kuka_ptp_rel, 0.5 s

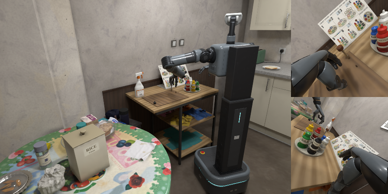R joints 55 26 -22 38 92 -72 -78, 707 -161 135, 7 28 -96, 26 92 29, 96, tips 17 -13 122, 29 106 123, 6 107 125, -18 107 121. L joints 8 86 -48 128 15 -51 87, 475 316 126, 2 0 -100, -98 -20 -2, 46, tips 17 -16 124, 26 -78 125, 6 -78 125, -13 -40 67. Torso joints 745. Base. Camera -1325 985 762, 91 -18 -37, -21 -98 -5

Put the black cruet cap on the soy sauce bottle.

R: PTP_REL {A1 0.08, A2 -0.04, A3 0.00, A4 -0.18, A5 0.01, A6 -0.01, A7 -0.08}
R: GRIP(95.5)
L: PTP_REL {A1 -21.36, A2 16.70, A3 7.41, A4 -3.99, A5 -14.08, A6 15.68, A7 25.10}
L: GRIP(45.5)
